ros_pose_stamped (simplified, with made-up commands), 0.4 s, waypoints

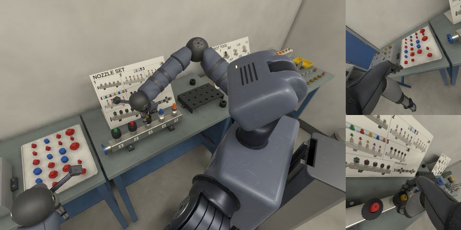R 508 -92 127, 1 0 -100, 41 -91 0, 35, tips 15 21 125, 24 70 126, 6 71 125, -10 43 56, -22 42 51. L 471 389 168, 0 0 -100, -100 0 0, 96, tips 15 12 123, 21 -106 124, 4 -106 125, -13 -107 122, -28 -104 102. Base. Camera 56 359 761, 39 -60 -70, -83 -56 1
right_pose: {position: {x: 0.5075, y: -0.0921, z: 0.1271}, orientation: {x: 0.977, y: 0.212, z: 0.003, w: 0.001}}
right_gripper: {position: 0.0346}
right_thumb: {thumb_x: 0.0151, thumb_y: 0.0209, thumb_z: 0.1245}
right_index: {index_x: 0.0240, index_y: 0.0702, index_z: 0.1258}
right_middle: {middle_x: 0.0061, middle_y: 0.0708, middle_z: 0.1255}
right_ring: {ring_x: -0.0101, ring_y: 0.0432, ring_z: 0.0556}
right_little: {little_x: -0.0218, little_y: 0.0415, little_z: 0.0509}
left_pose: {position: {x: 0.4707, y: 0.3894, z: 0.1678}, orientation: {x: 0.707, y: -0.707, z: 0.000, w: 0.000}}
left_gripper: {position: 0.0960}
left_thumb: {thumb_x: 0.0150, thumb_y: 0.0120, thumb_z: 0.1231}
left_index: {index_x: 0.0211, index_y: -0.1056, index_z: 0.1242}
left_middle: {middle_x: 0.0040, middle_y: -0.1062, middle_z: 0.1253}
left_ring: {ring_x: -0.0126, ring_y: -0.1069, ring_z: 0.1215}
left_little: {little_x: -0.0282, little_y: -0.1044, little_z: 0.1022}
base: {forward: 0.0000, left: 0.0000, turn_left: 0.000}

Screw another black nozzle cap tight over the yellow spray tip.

right_pose: {position: {x: 0.5074, y: -0.0920, z: 0.1271}, orientation: {x: 0.948, y: 0.317, z: 0.003, w: 0.001}}
right_gripper: {position: 0.0475}
right_thumb: {thumb_x: 0.0152, thumb_y: 0.0132, thumb_z: 0.1246}
right_index: {index_x: 0.0240, index_y: 0.0799, index_z: 0.1258}
right_middle: {middle_x: 0.0070, middle_y: 0.0795, middle_z: 0.1256}
right_ring: {ring_x: -0.0101, ring_y: 0.0413, ring_z: 0.0576}
right_little: {little_x: -0.0218, little_y: 0.0405, little_z: 0.0529}
